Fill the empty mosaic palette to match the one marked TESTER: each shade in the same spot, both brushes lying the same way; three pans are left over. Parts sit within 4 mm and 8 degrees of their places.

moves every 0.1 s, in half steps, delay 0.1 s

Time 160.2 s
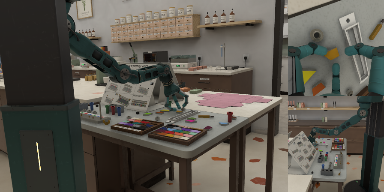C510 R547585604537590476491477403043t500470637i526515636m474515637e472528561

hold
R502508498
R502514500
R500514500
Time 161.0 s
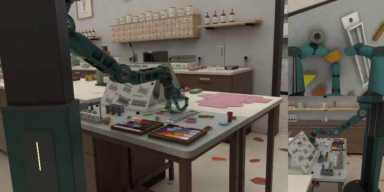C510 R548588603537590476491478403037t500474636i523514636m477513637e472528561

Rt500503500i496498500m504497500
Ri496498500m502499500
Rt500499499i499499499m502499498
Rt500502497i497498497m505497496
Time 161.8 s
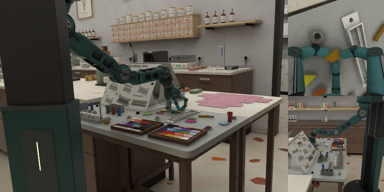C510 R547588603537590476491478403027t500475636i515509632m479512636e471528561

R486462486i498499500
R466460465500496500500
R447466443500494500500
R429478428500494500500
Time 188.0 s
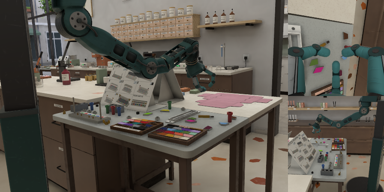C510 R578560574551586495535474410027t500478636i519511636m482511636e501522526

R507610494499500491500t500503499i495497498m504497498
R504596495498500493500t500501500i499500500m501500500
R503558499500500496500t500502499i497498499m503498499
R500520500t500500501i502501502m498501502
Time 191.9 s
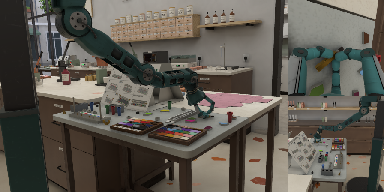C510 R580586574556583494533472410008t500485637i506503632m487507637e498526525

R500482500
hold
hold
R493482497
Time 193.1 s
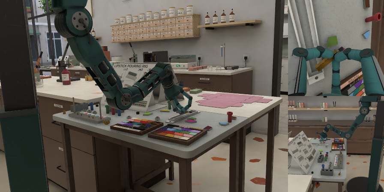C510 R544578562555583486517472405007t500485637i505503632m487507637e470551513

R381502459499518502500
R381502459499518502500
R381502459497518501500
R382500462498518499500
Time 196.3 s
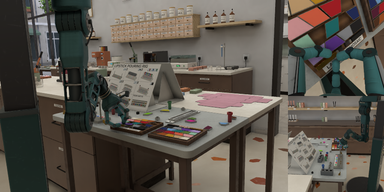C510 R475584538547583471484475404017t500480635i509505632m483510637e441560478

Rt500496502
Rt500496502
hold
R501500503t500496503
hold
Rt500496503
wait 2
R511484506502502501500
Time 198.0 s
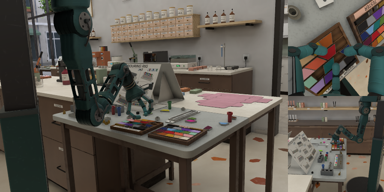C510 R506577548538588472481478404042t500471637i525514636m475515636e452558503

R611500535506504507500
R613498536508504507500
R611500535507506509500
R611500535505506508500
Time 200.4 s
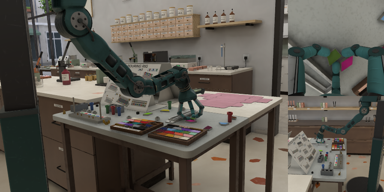C510 R559588565523595479476484404030t500476637i519511636m479512637e488538522

Rt500505497i495497496m507496495
Rt500505497
R499498502t500507497i495497498m509495495
R493480506500494500500
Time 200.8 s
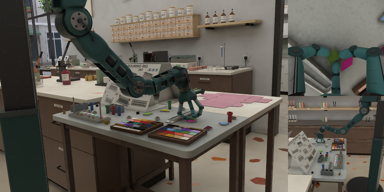C510 R559588565523595479476484404027t500476636i515508633m480512636e488538522

R484462513500484500500i499499500
R464456533500460500500t500507496
R444462552500436500500
R430478566500420500500
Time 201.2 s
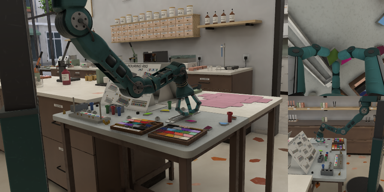C510 R555582568526595482490485402024t500476637i512507632m480512636e487538522

R424494572499412502500
R428508571499414502500
R437516564500424500500
R456528543500448500500
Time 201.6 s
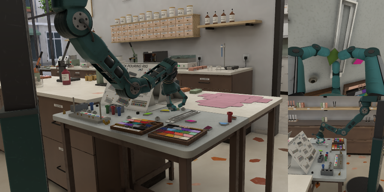C510 R538580585531595503555484418024t500476637i512507632m480512636e482539527

R474534522499470502500
R490524509
hold
R500500500502500501500
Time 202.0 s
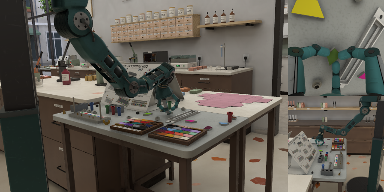C510 R533585590530595508570484431024t500476637i512507632m480512636e482539528

hold
hold
hold
hold
R501506498
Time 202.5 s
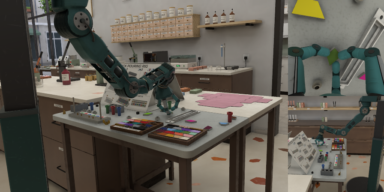C510 R533585590530595509570485431024t500476637i512507632m480512636e482539527

R501514498
R500516500
R500512500t500506497m506496497
Rt500502499m502499499
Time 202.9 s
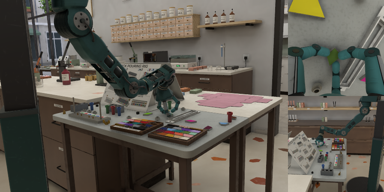C510 R533588590530595509570485430024t500476637i512507632m479512637e481539527

Rt500499500m499500500
Rt500498500i501501500
Rt500497500i502501500m498501500
Rt500497500i503502500m497502500
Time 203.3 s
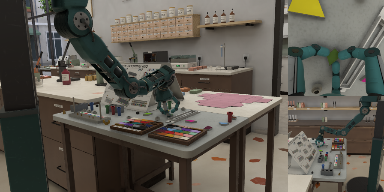C510 R533588590530595509570485430027t500474637i513508632m479512637e481539527

Rt500497500i507504501m497502500
Ri508505503m499501500
Rt500500499i507504503
Rt500501500
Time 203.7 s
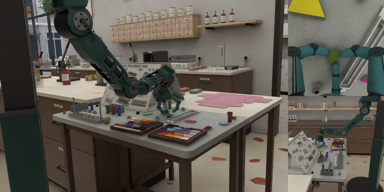C510 R533588590530595509570485431037t500472637i521512635m476514637e481539527

Ri502501502
Ri502501501
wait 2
R500480500511494489500
R499460497521486478500t500498500i502501500m498501500
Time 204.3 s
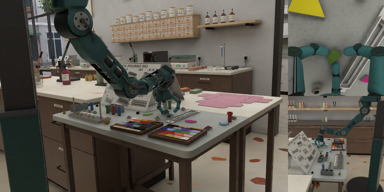C510 R533588590530595509570485431038t500473637i524514636m476514637e481539527

R496448494524470471500
R497444497517452466500
R501464498503436463500
R502486501491430460500
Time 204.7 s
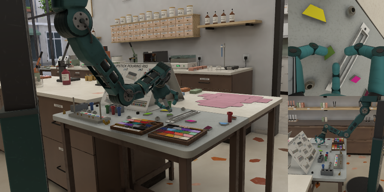C510 R533576590545582534583476450042t500471637i525515636m475515637e476546519

R502498501483432455500
R501502503476434450500
R499502502470438448500
R497500501467442447500
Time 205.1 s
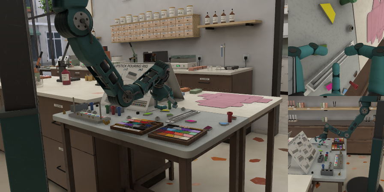C510 R534576591550573547584447493042t500471637i525515636m474515637e475547520

R499500502460446447500
R501500503455448449500
R501500503453450450500
R501500503451450454500
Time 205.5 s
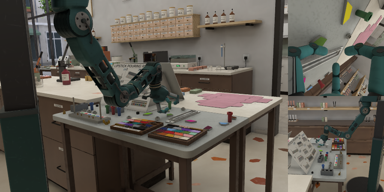C510 R534576591557566550545425548042t500471637i525515636m474515637e469547523

R501504503449448459500
R501510503447448469500
R503522503444458496500
R504534506440470522500
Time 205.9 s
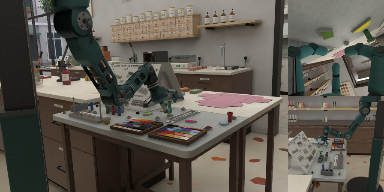C510 R534578591555570546501444583042t500471637i525515636m474515637e469545529

R504532506446480531500
R503524503459490529500
R502518501469496527500
R500510500478498519500
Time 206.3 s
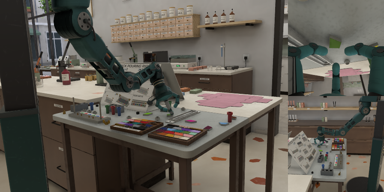C510 R534585592533592522497477597042t500471637i525515636m474515637e479528543

hold
R499502497497500503500
hold
hold
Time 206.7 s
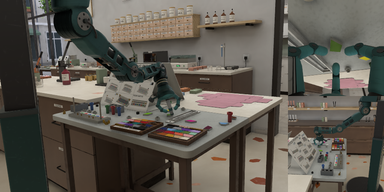C510 R534586591527595515498485599042t500471637i525515636m474515637e481524546

hold
R501506503
R501512503500498500500
R499514502
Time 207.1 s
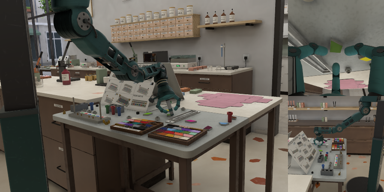C510 R534587592526595516497484599042t500471637i525515636m474515637e481523546

R500512500t500504500i498499500m503498500
R500506500t500506500i496498500m505497500
Ri496498500
Rt500504500i496498500m505497500
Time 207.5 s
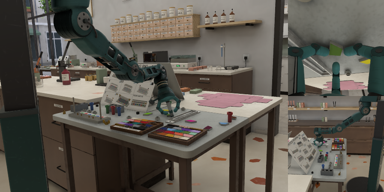C510 R534588592526595516497484599035t500475637i523513636m478513637e481523546

R500500500i496498500m505497500
Rt500498499i499500499m501499499
Rt500501498i496498498m502499498
Rt500503497i494496496m504497496
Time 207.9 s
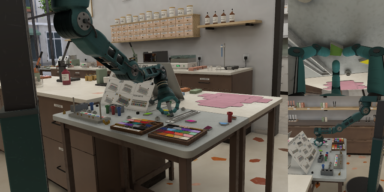C510 R534588592526595516497484599030t500476636i521512636m482511636e481523546

R500498500501500498500t500505497i493496496m506497496
R497488497507496492500
R491478495516492487500t500507497i492495496m504498499
R483472487517486483500
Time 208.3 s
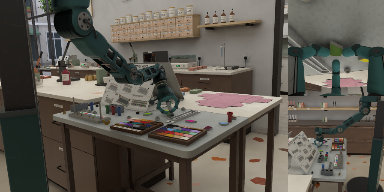C510 R534586592531593522493479598025t500476636i521512636m487507632e478531541

R472468477513472482500
R461468468510460485500
R443476457500442489500
R427490445488420493500
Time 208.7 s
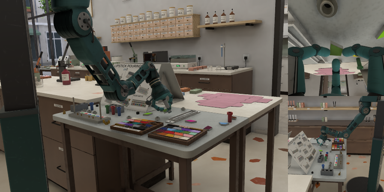C510 R525579586531587537463475589024t500477637i521512637m489506632e467546527

R419498437478408502500
R418500435471406508500
R417500437476406508500
R417502437485406507500
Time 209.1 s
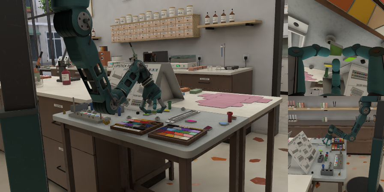C510 R506579572502594534414485548024t500477637i521512637m489506632e458555513

R417500437492404503500
R415500436497404501500
R418500439500408500500i491494495
R424502446500416500500
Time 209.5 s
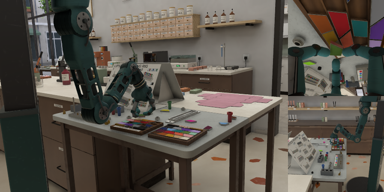C510 R488579558480595524403485481024t500477637i521512637m489506632e449559498

R445510460500436500500
R467520475499460502500
R485518488499482502500
R495508496
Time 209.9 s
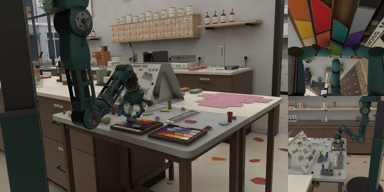C510 R479582552474595516415485450024t500476637i521512637m489506632e444560491

hold
hold
R502502501502502501500
R502506501502504501500
R500510500
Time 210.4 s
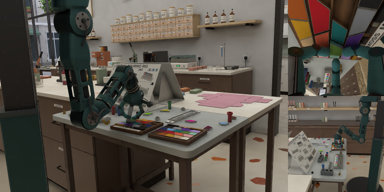C510 R479583552473595517415485450024t500476637i521512637m489506632e444560490

R500510500t500505497i494495496
Rt500502499i498498499
Rt500499500i501500500
R500504500t500498500i501501500m499501500
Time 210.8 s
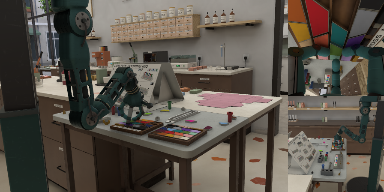C510 R479584552473595517414485451024t500476637i521512637m489506632e443560490

Rt500497500i502501500m498501500
Rt500497500i503502500m497502500
Rt500495501i505503501m496502500
Rt500495501i505503501
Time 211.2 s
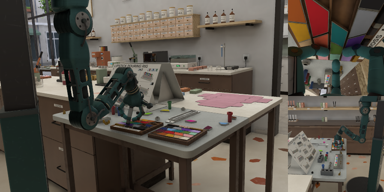C510 R479584552474595517414485451027t500474636i522513636m487508632e443560490

Rt500495501i505503501
Ri505503502
hold
Rt500497502
Rt500498502i503502503
hold
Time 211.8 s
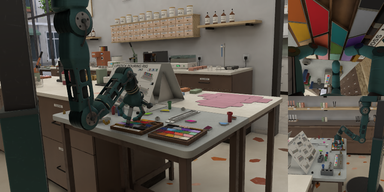C510 R479584552474595517414485451035t500470637i526515636m484509632e443560490

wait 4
Rt500499501
R500504500
R500502500
Rt500500501
Rt500500501i502501502
R500502500t500500501
Rt500500501i502501502
hold
hold
R510486495500506500500
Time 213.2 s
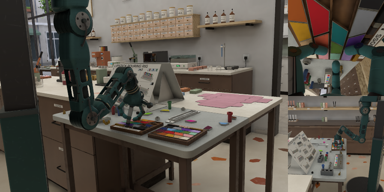C510 R479584552474595517414485451035t500471638i526515637m484509632e443560490

R524470492500514500500t500498499i503502501m495503501
R554470486500530500500t500499499i501500499m492505503
R583480478499548502500t500500499i498499498
R605490471499560502500t500501499m495503502
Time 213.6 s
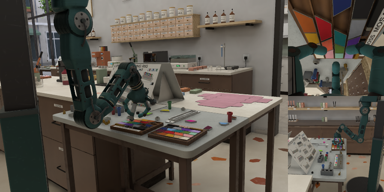C510 R490578549478595522405484471042t500470637i528516638m478513635e448560494

R614496470500566500500m497502502
R616500469498568499500
R616500469498568499500
R616500469499568497500
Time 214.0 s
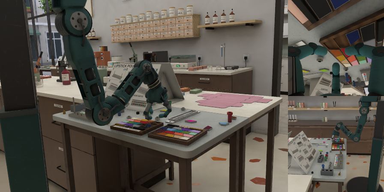C510 R512578543488595530402483514042t500470636i526515637m475514636e456559498

R618500470499568497500
R618500470498568499500
R618500470498568499500
R618500472499568497500
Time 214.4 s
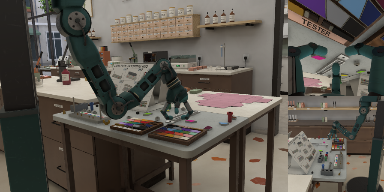C510 R541578535506595531426483565042t500470636i526515637m475514636e474552504

R616502471499568497500
R608510474498564499500
R596522478498556499500
R565534486499538497500
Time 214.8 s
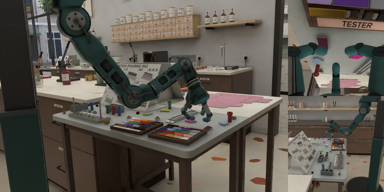C510 R565580529519595525463483591042t500470636i526515637m475514637e490543508

R535538492499520497500
R513526499498508499500
hold
hold
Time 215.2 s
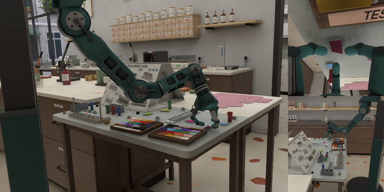C510 R570586528521595522472484595042t500470636i526515637m475514637e493540508

hold
R499506502
R499512502
R499514502
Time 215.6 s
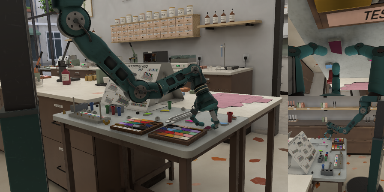C510 R570586528521595522472485595042t500470636i526515637m475514637e492540508

R500512500t500503500i497498500m502499500
Rt500505500i495497500m504497500
Rt500505500
R500500500t500504500i495497500m504497500
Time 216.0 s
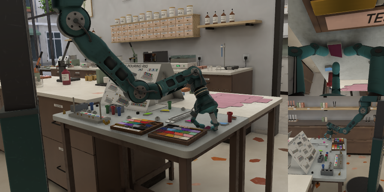C510 R570588529521595522472485595034t500475636i522513637m478513637e492541508

Rt500503500i495497500m504497500
Rt500499500i499499500
Rt500500498i497498497m502499498
Rt500503497i494496495m504498496
